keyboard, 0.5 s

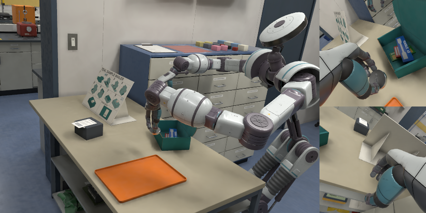R 74 619 1974, -6 100 -2, -92 -6 -40, 50, tips 21 23 153, 30 93 155, 6 94 154. L 24 611 1400, 6 100 1, 29 -1 -96, 32, tips 21 -33 152, 34 -88 154, 8 -82 153. Base. Camera 759, 3 33 94, 100 -9 0

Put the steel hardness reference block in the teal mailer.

R> x1 L> d34 f3 w118 e17 l1 x15
